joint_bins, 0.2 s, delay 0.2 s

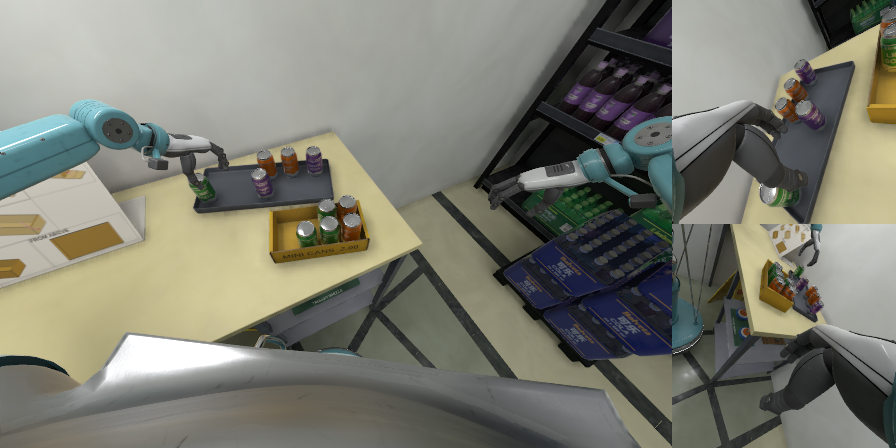R joints 54 53 -37 67 97 -87 -73, 499 -386 993, 0 0 -100, 24 97 0, 67, tips 15 6 125, 21 88 126, 4 88 125. L joints 70 71 -73 95 81 -47 2, 520 377 1006, 0 -1 -100, -92 38 0, 67, tips 15 -6 124, 22 -88 125, 4 -88 125. Torso joints 375. Base. Camera 117 7 1420, 56 6 -83, 10 -99 0

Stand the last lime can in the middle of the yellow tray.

128 128 128 128 128 128 128 178 128 128 128 128 128 128 128 128 128 126 113 137 79 155 112 70 179 128 128 128 128 128 128 128 128 128 128 128 128 128
